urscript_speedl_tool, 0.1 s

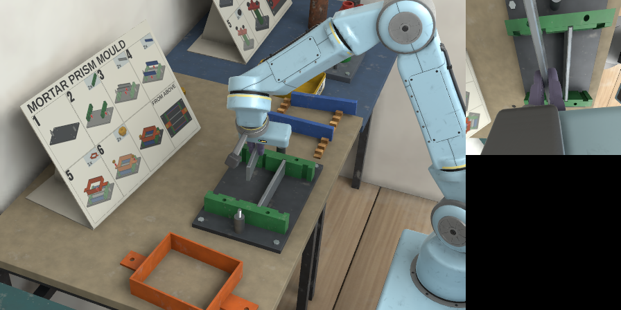R 65 976 1239, 9 94 32, 97 -1 -26, 7. Camera 1893, 1 63 78, 100 -2 0

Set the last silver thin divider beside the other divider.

speedl(in_tool([-0.088, -0.009, 0.054, -0.11, 0.01, 0.29]), a=5)
rq_move(255)
